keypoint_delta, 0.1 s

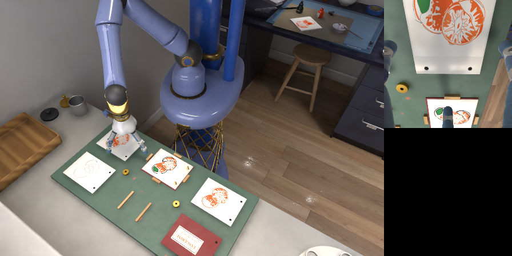R -244 883 706, 1 100 0, 89 -1 45, 142, tips 0 -82 147, 71 41 147, -71 41 147. Base. Camera 949, 0 75 66, 100 0 0

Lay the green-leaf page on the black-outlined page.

R466504520500499504492502500t500500500i500500500m500500500 B500500500
